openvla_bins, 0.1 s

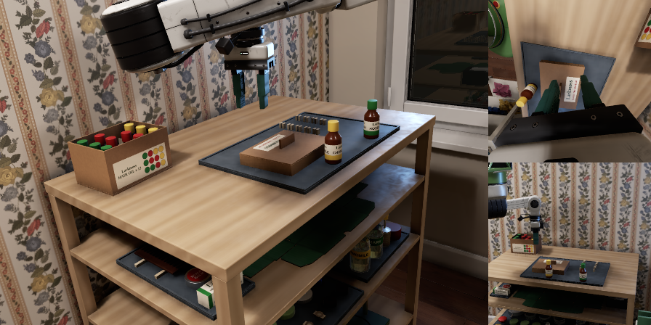R 17 -131 963, 7 92 38, -93 -7 35, 42. Base. Camera 412, -8 -92 -38

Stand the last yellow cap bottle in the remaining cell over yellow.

150 126 128 128 126 127 113 128 128 128
